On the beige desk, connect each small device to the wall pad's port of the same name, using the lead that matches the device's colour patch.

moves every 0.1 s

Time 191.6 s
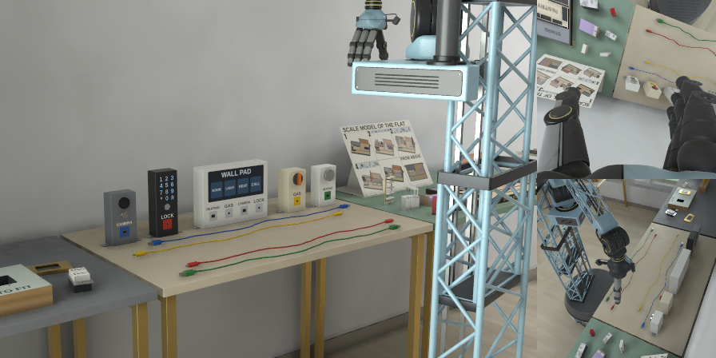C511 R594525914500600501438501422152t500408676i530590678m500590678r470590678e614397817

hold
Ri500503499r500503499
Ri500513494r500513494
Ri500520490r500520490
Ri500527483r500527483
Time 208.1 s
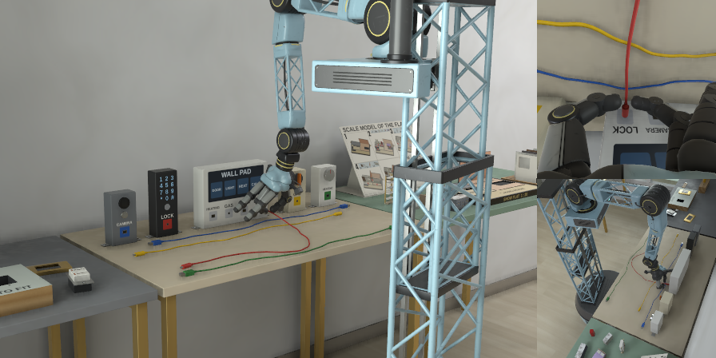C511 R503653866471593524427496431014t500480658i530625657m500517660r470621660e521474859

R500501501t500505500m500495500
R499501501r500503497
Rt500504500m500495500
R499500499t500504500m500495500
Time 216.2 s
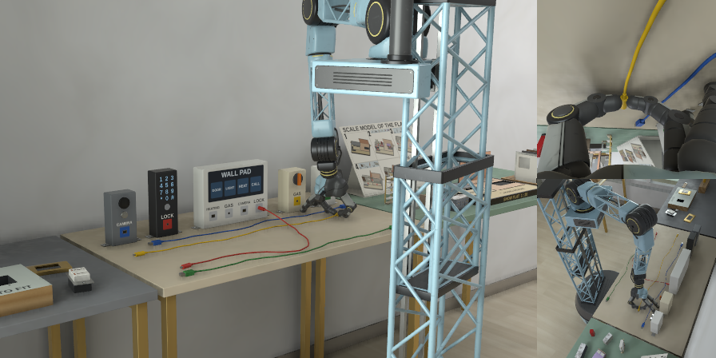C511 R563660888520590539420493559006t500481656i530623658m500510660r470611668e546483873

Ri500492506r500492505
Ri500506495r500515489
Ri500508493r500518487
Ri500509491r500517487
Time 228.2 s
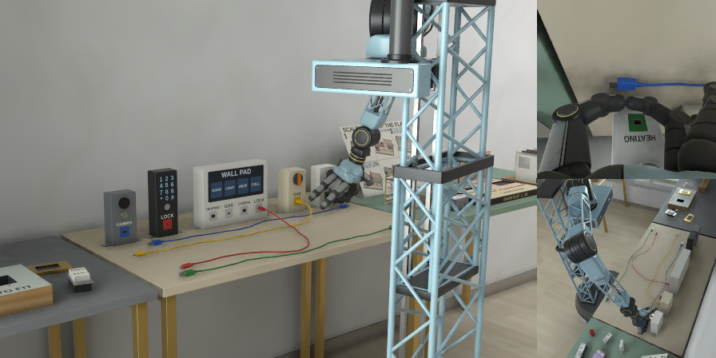C511 R569658922468593520429491430000t500486656i530623658m500509657r470624657e622488875

R505504495
R509499490r500502498
R511500486
R513501482
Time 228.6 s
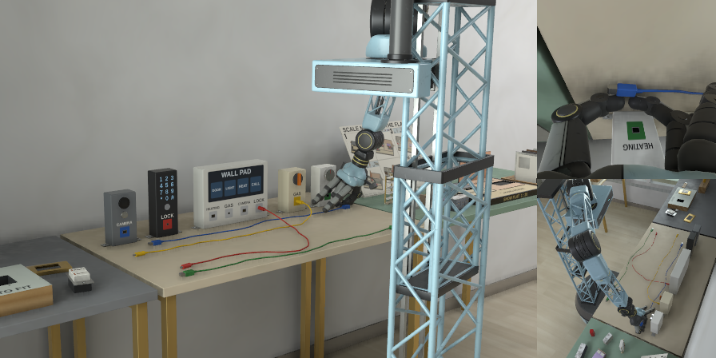C511 R572659918468592521429491430005t500485658i530625657m500513660r470621660e617486876

R516500480
R518500478
R517500478
R517500478
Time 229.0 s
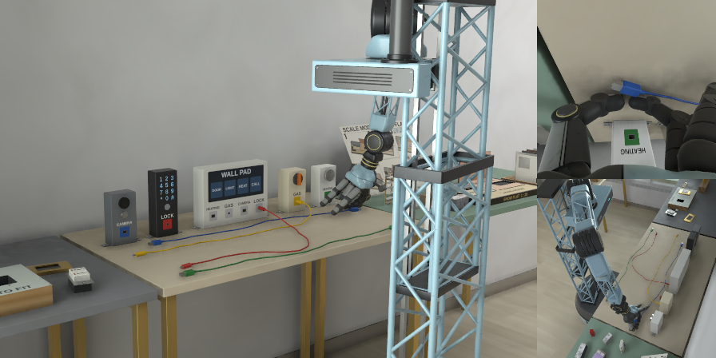C511 R579659909468592521429491430005t500485658i530625657m500513660r470622659e613482877

R516498480
R510490487500503500500
R503483496500507500500
R499484498500511500500
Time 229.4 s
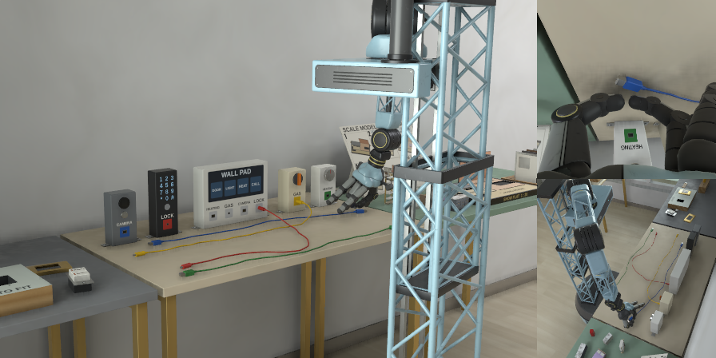C511 R583655904469592523425491434005t500485658i530625657m500513660r470622659e610477877

R500489497499516499500
R502494497499518499500e476491502
R502497496500518499500e476496502
R503498496500518499500
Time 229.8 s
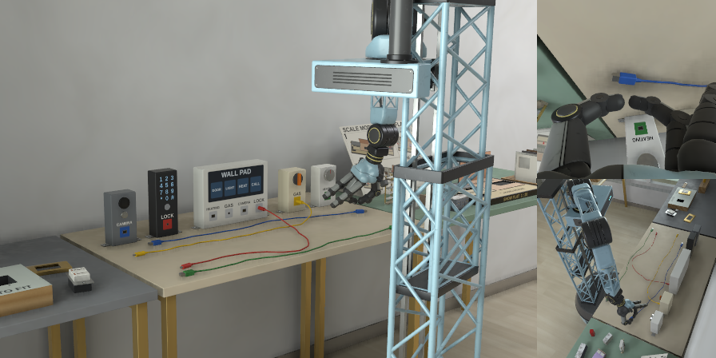C511 R584652902476593529411491455005t500485658i530625657m500513660r470622659e601473878

R502498497500519499500
R502498496500519499500
R502498496501518499500
R503498496500518499500
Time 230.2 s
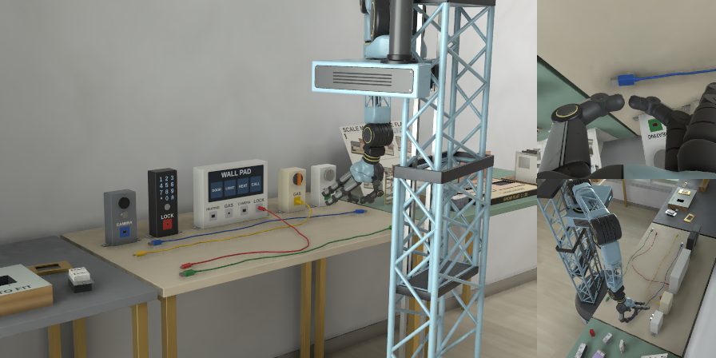C511 R585651901485593535402492481006t500485658i530625657m500513660r470622659e590472878

R502499496500518499500
R501498496500518499500
R501498496500518499500
R502498497500518499500e483498499
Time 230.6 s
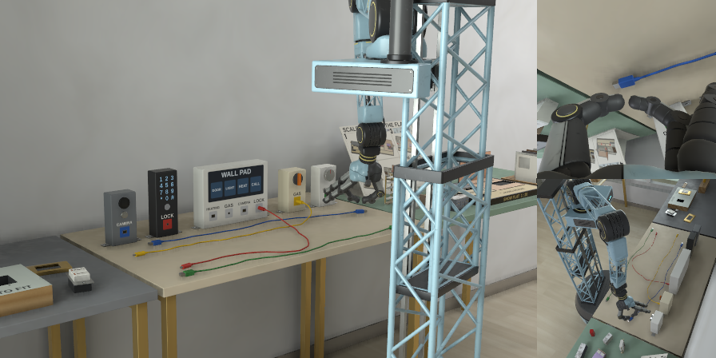C511 R586650900496593537401492508006t500485658i530625657m500513660r470622659e582471878

R502499496500518499500
R502498496500518499500
R502498496500518499500
R502498496500519499500
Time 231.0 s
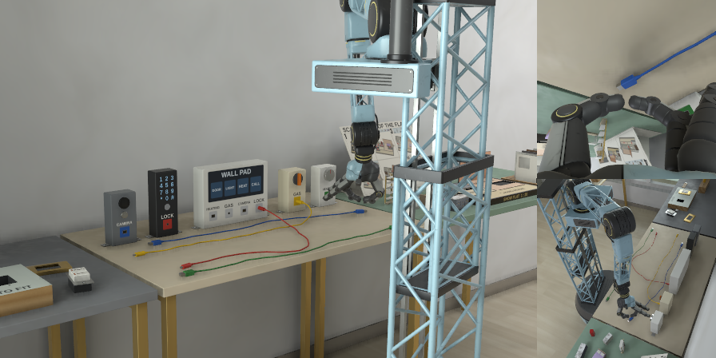C511 R587650898506593537407492535006t500485658i530625657m500513660r470622659e575471877

R502498495500519499500
R502498495500518499500
R501498496500517499500
R501498497500514500500
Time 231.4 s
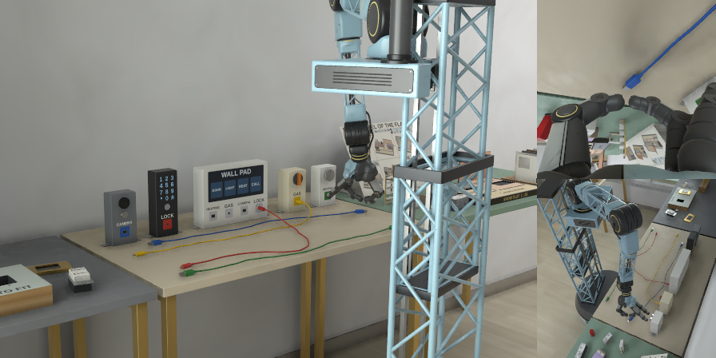C511 R588649896517593534420493559006t500485658i530625657m500513660r470622659e566470876

R500499498500510500500
hold
hold
hold
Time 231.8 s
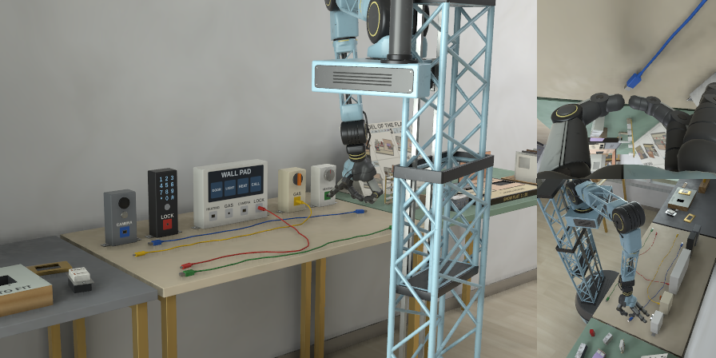C511 R588649896519593533425493566006t500485658i530625657m500513660r470622659e564470875

R500501500499501500500t500496500m500503500
R499502501499503500500t500493500m500507500
R497503502500504499500t500490500m500510500
R496504502501504499500t500490501m500510500
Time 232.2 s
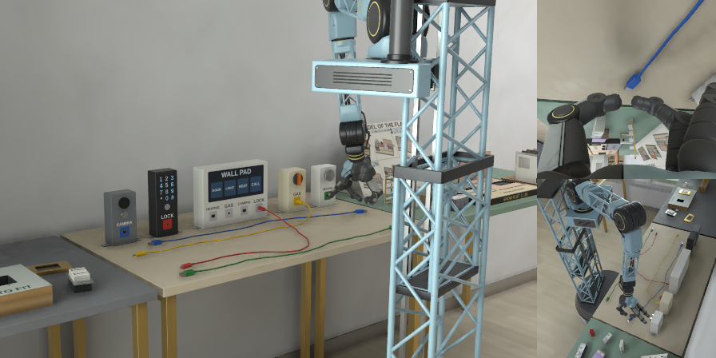C511 R588650896521593531428493569017t500479658i530625657m500520660r470622659e561471875

R495505502500505500500t500493500
R495505502500505500500
R495504502500505500500e493504499
R495504502500505500500e493504499
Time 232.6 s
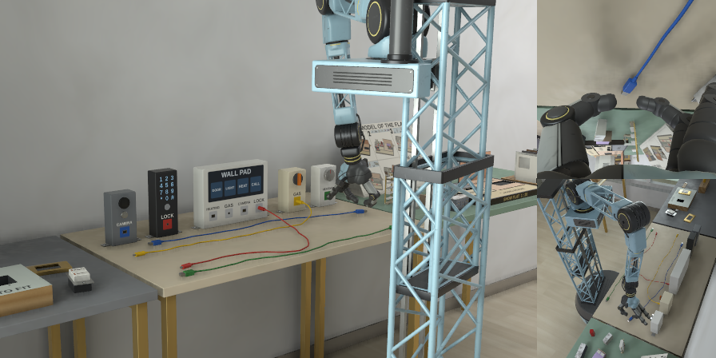C511 R586652897523593530433493574030t500472657i530625657m500526660r470622659e557473874

R496504502500505500500
R496505502500505500500
R497504501500504500500
R499503501500503500500
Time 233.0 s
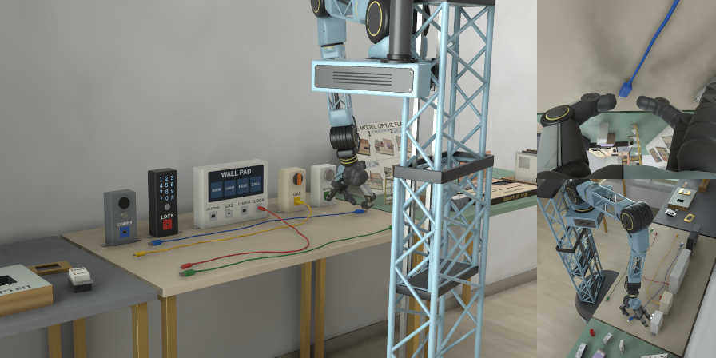C511 R584654898525593528438493578031t500472657i530625657m500526660r470622659e553475874

R500507500
R499512500
R499512500
R500508500
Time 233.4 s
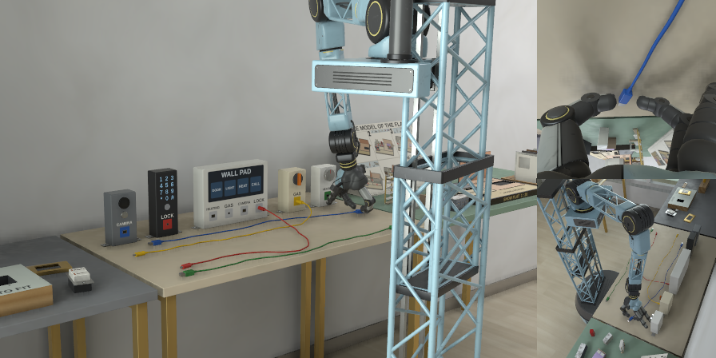C511 R584658898526593527439493579031t500472657i530625657m500526660r470622659e552479874

hold
hold
hold
R499501500t500505500m500496500r500502498
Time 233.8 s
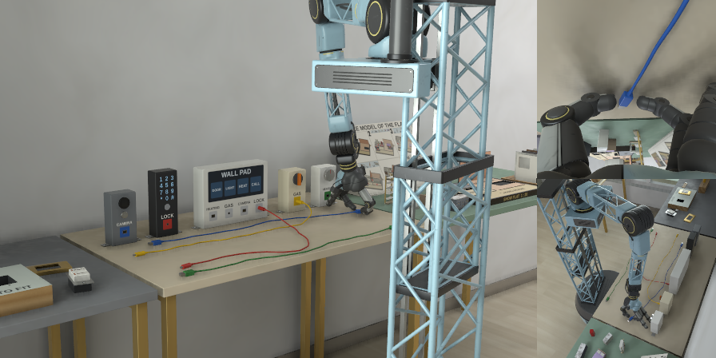C511 R584659898526593528439493579031t500472657i530625657m500526660r470622659e552480874

R499503500t500507500m500495500
R499504500m500495500
Rm500495500
Rm500495500
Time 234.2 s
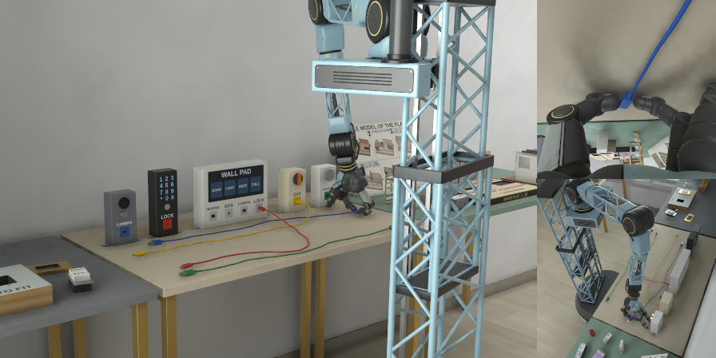C511 R584659898526593527439493579018t500478657i530625657m500520660r470621660e552481874

Rt500502501m500495500
Rt500502501m500495500
Rt500499500m500498499
Rt500503498i500497503m500493496r500500499
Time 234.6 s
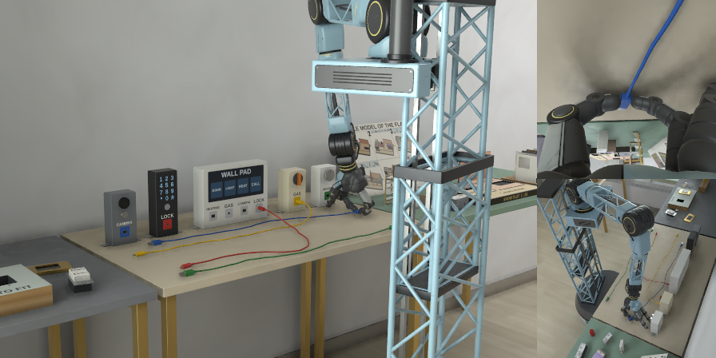C511 R584659898526593527439493579015t500479657i530625657m500516660r470621660e551481874

R500502500t500506496i500493506m500489493r500497503
Rt500507496i500491508m500488493r500494505
Rt500509497m500488495r500493505
Ri500491507r500493505
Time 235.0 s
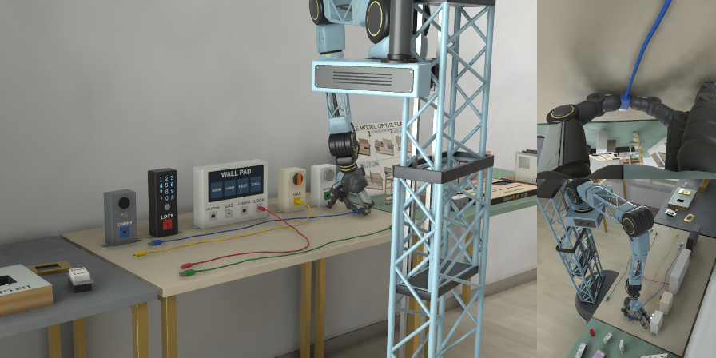C511 R584659898525593528439492579011t500480657i530620661m500514659r470613667e552481874

R501502499i500489508r500494504
Rt500509496i500489508m500487494r500493504
hold
Rr500493504
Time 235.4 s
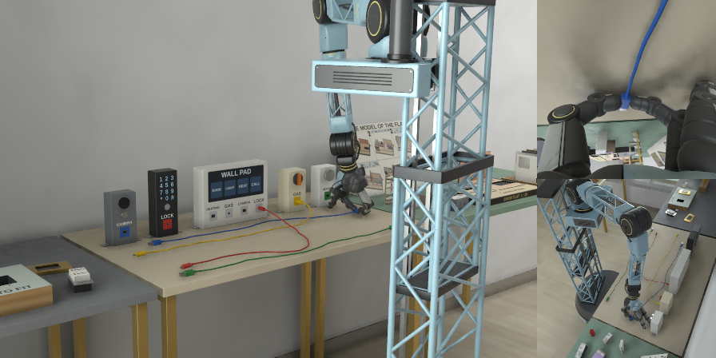C511 R583659898524593529439491579011t500481657i530615665m500515659r470606671e555481875

R502501498t500514492i500494504m500478487r500495503
R502499498t500521486m500468477r500496502
R502494497498499497500t500522485i500495504m500467475r500497502
R501488496498496497500t500523485i500496503m500466475r500497501
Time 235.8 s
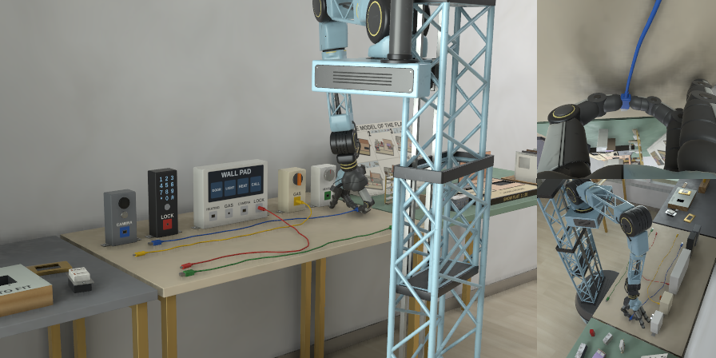C511 R584657898524593529438491578009t500481657i530609670m500514659r470601674e555479875

R496481492498491497500r500497501
R489474486499486498500t500522486i500499500m500467477r500497501
R480474481499483499500t500518488i500497501m500471481r500494503
R471482477499481499500t500515491i500495503m500475485r500493503e486483492
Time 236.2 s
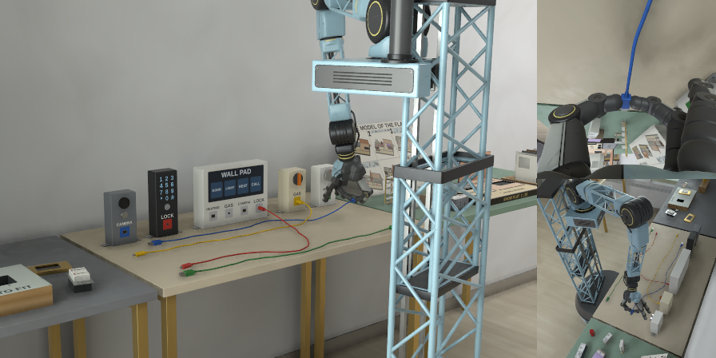C511 R577647891519593533423494563009t500482657i530606671m500514660r470595676e552470873

R466489476499481499500t500517489i500493504m500472482r500496502e480491491
R464492475500482499500t500520487m500469479r500499500e476494490
R464493475500482499500t500522486i500497501m500467476r500501499e474496489
R465495476500481499500t500523485i500499500m500465475r500502499e474498489
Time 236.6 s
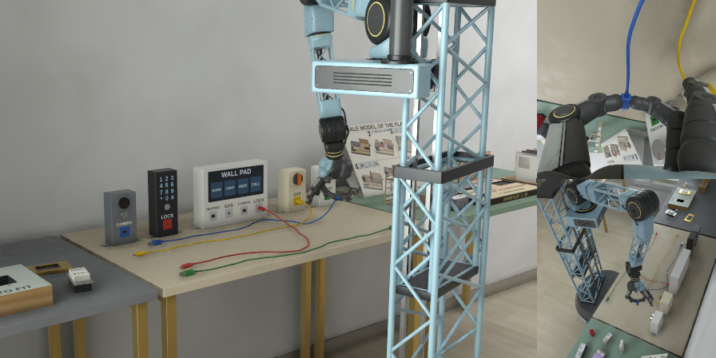C511 R562644881511592537408496539009t500482657i530599675m500514660r470593677e542466868

R466497479500481499500i500498501e474499489
R468499480499482499500i500497501e476502489
R469500481499482499500e477502489
R469500482500481499500e478502489
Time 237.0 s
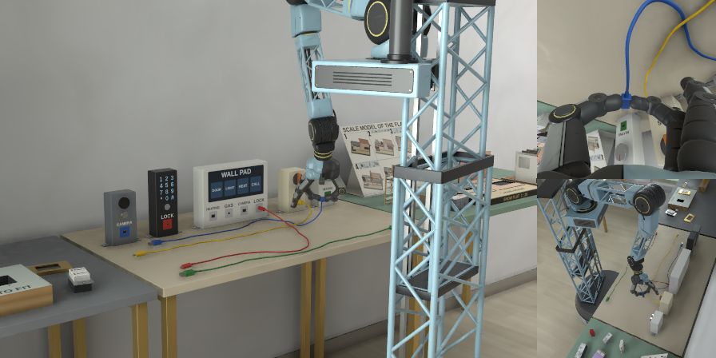C511 R548643872502592538401498512009t500482657i530596676m500514660r470594676e531466863

R469500481500481500500i500498501m500465474e477502488
R469500481499482500500e477500487
R469500482499482499500e479501487
R469500482500481499500
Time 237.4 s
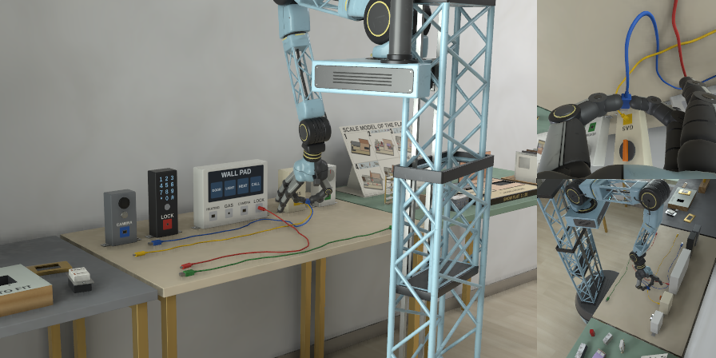C511 R534643864493593537401499484009t500482657i530595676m500514660r470594676e521467857

R468500481500481500500
R466500481500482500500
R465501481499482499500
R464502481499482499500e477500481
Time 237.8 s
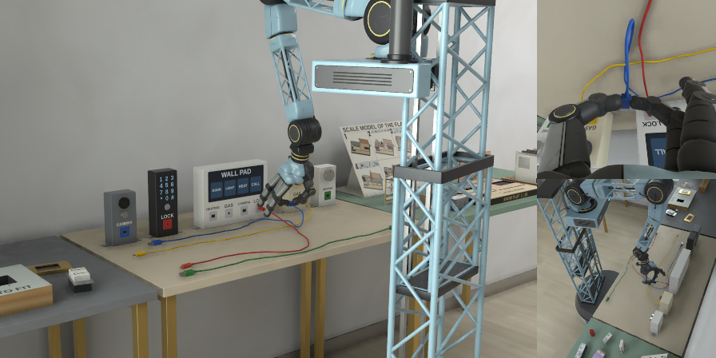C511 R519644856485593533409500458009t500482657i530595676m500514660r470594676e510467850

R463502482500481500500e479500482
R462503482500481500500e479501481
R462507487500482499500e481503483
R462513494499482499500
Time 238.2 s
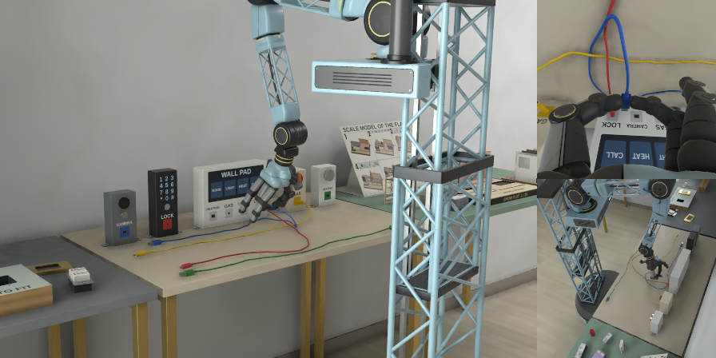C511 R502646849477593528425501434009t500482657i530595676m500514660r470594676e501468841

R467517503499484500500
R477517509500489500500
R488512509500495500500
R495505504
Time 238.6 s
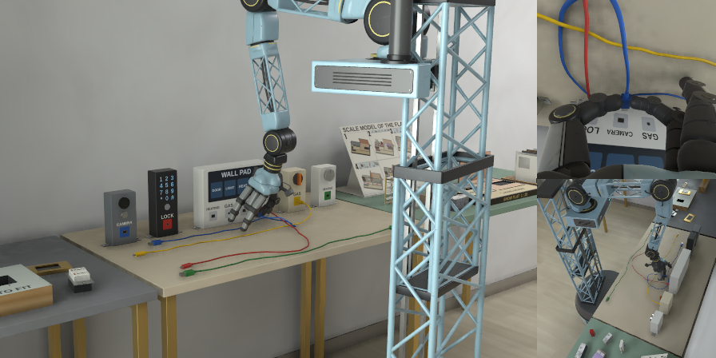C511 R493652852475594524434501425009t500482657i530595676m500514660r470594676e498473840

Rt500521485i500499500m500467476
R500500500500500500500t500518488i500496501m500471481r500496502
Rt500515490i500493503m500476485r500492503
Rt500512492i500494502m500480489r500494502
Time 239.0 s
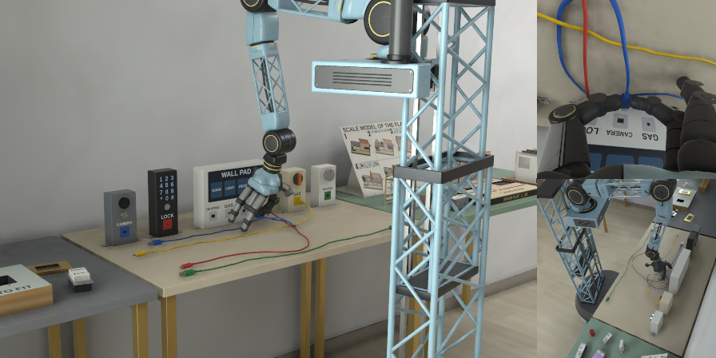C511 R493652852475594524434501425009t500482657i530590678m500514660r470589679e498473840

R496499506500500502500t500511493i500499501m500483491r500499500
R488497516499499505500i500503499r500503499
R485497520498499505500i500504498r500505498
R490498515t500512493i500504498m500481490
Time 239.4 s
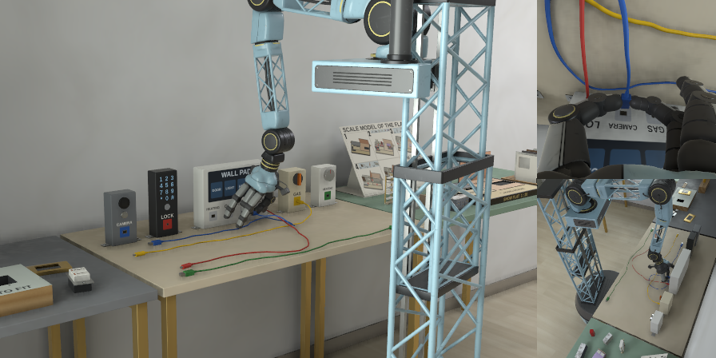C511 R489652858470593522435497424010t500481657i530591678m500514660r470591678e503472845

R493499509i500502499
R494500505t500511493i500502499m500483491r500502499
R496500505
R497500504
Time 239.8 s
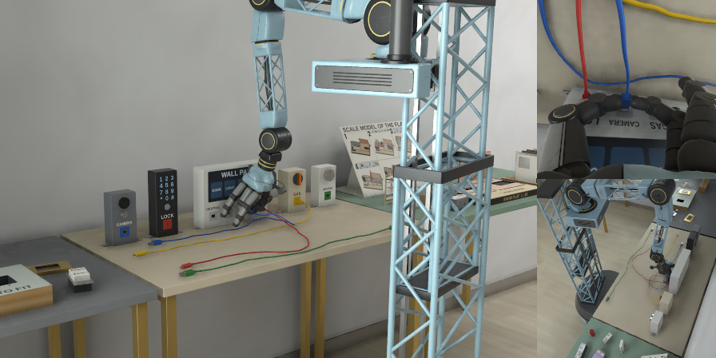C511 R487651860469593522435497424010t500482657i530594676m500514660r470594677e504472846

R497500505t500514492i500501500m500479489r500501500
R496500505t500516491m500476486
R496500505t500518489m500473483
R497500504t500520487m500469479
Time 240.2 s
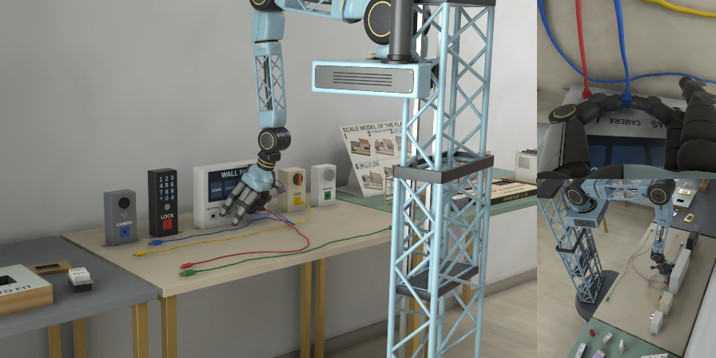C511 R486651861469593522435497424009t500482657i530595676m500515660r470595676e505472846

R497500503t500521486m500467476
Rt500522485m500465475
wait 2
Rt500521486m500466476
R498500502t500511494m500482490
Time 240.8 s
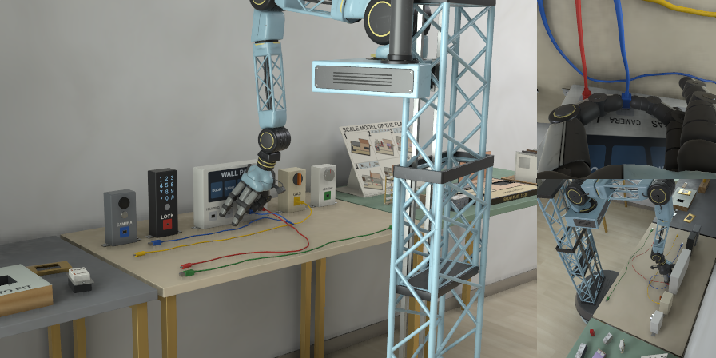C511 R486651861469593522435497424009t500482657i530595676m500515660r470595676e505472846

R499500501t500499500m500499500
Rm500500501
R500500501t500499500m500499500
Rt500499500m500500499
R501500500t500498500m500500499
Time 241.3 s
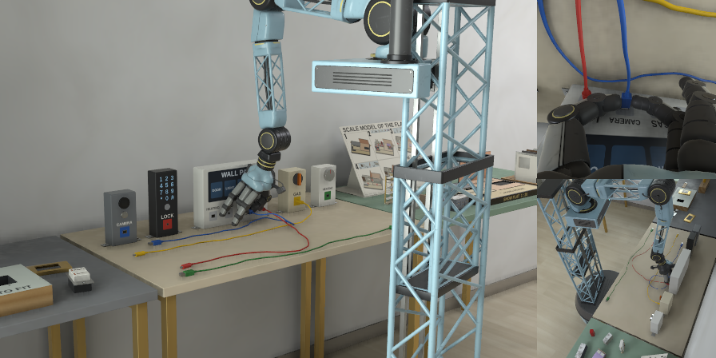C511 R486651861469593522435497424013t500480657i530595676m500517661r470595676e505472846

R505501496500503500500t500496500m500503499e502501502
R510501492500506500500t500496500m500503499r500501500e501502501
R512502490499508500500e498503499
R510503492499507501500e497503499
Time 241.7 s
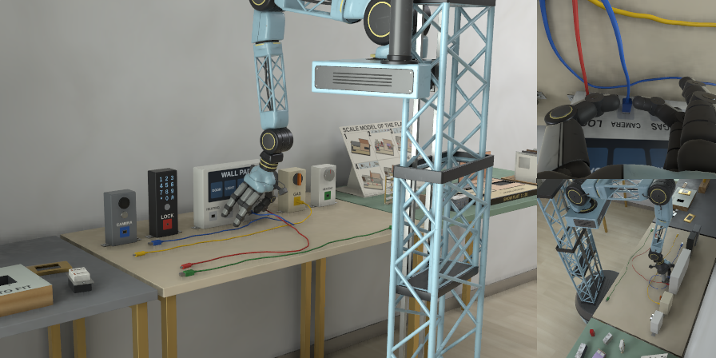C511 R489652858471593524430496429019t500477657i530595676m500520660r470596676e504472846

R506502495499504501500t500499500i500510495r500509495e499503500
Rt500501500i500515492r500514492e500501500
Rt500501501i500518489r500516490
Ri500516489r500516489
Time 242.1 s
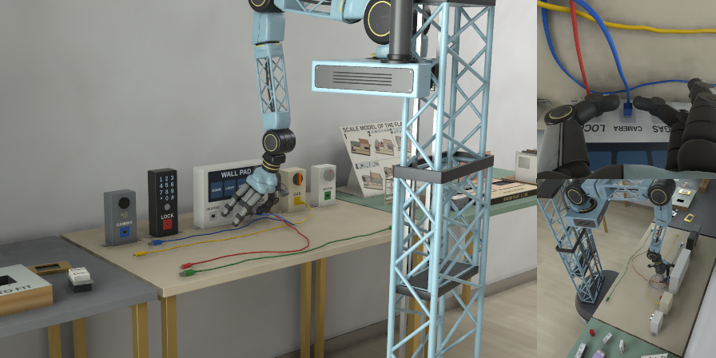C511 R491652857471593524428495431020t500477657i530608669m500520660r470608669e504473846

Rt500501501i500516488m500498500r500517488
R498500499t500505501m500495500
R497501498
R497501498t500504500m500495500
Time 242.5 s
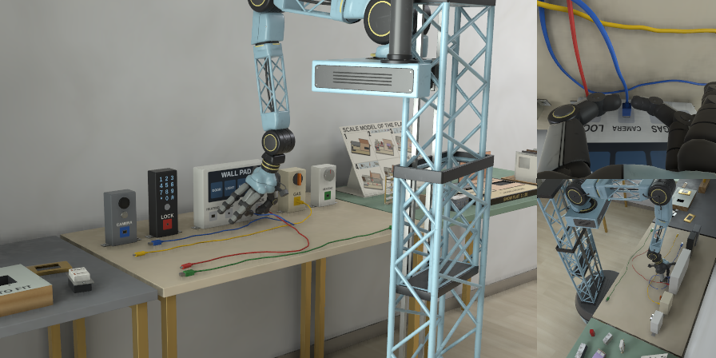C511 R490652856471593524428495431013t500481658i530624658m500516660r470624658e504473845

Rt500504500i500501499m500495500
Rt500504500m500495500
R500500499t500504500m500495500
R499500499t500504499m500495500
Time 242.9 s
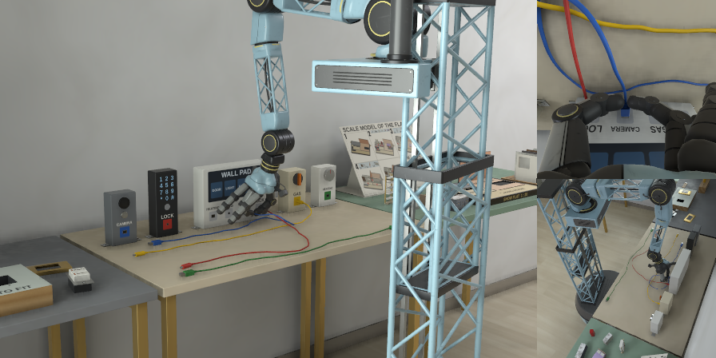C511 R489652856471593524428495431003t500485658i530624657m500511660r470624657e503473845

Rt500504499m500495500
R498499500t500500499m500499499
R497499501t500508495i500497503m500487492r500497503
R495500503t500516489i500493506m500476483r500493506
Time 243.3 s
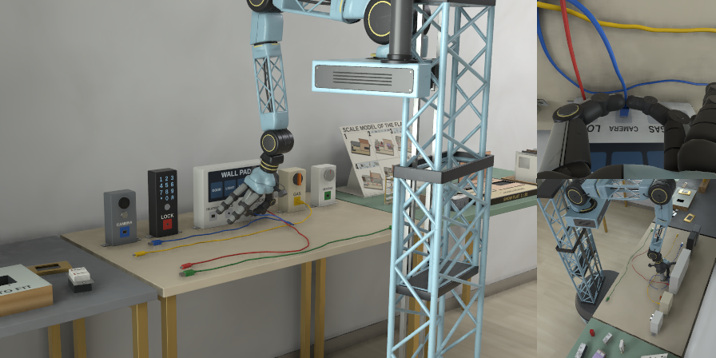C511 R489652856471593524428495431000t500486658i530624657m500509660r470624657e503473845

R494500506t500522484i500493506m500467473r500493506
R493499509t500522484i500492506m500467473r500492506e502499501
R492499511t500521485i500492506r500492506e503498502
R490499513t500521486i500492506m500468475r500492506e502498502
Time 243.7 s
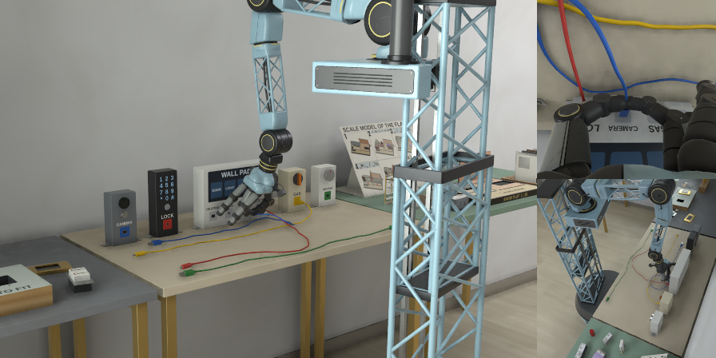C511 R488652856471593524428495431000t500489655i530614665m500506657r470614665e503473845

R489499513t500519487i500492505m500470477r500492505e502498502
R489499514t500517489i500492505m500473480r500492505e501499501
Rt500515491i500493504m500475483r500494504e502498501
Rt500513492i500494503m500478486r500495503
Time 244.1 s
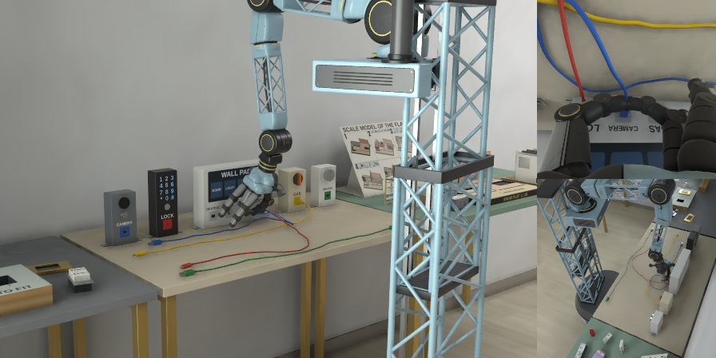C511 R488653857471593524428495431000t500489656i530605671m500506657r470605672e503473845

Rt500511494i500497501m500481489r500498501
R490499512t500510495i500499500m500483490r500502499
R494499507t500505497i500507496m500490494r500508495
R498500502t500496500i500516490m500504500r500514491
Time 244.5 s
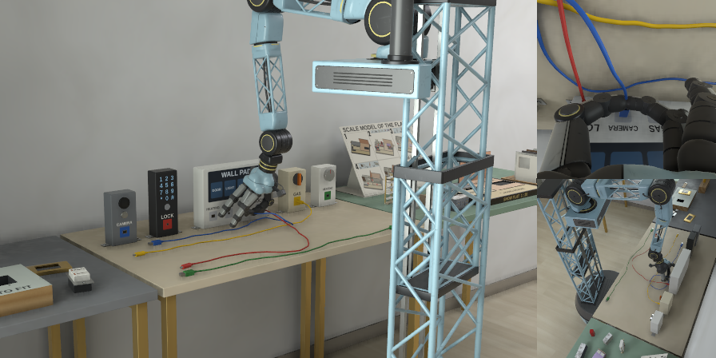C511 R488652856471592524428495431000t500489656i530603672m500506658r470606671e503473845

R500501500t500489502i500519487m500513502r500514490
R501499498t500489502i500516488m500514502r500511491
R503492493500498499500t500491501m500512502r500506495
R503484486500495500500t500496501m500505501e500483497
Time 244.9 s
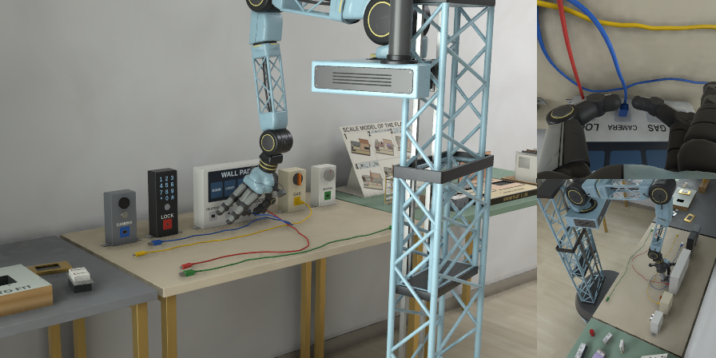C511 R488651855471592524428495430018t500478658i530623658m500520660r470618663e502472844

R498478475500491500500t500499500m500501500r500505496e499478494
R492477465499487500500m500499500r500505496e494480487
R482484460499485501500e487485482
R473493459500485501500e482495479
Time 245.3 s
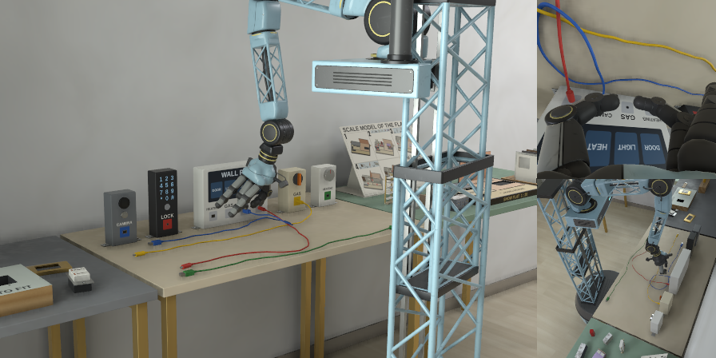C511 R485643842466592518442495419020t500477657i530625657m500521660r470624658e499464839

R469499460500485501500e479500477
R469501461499485501500
R468500462499485501500
R467500463500484501500
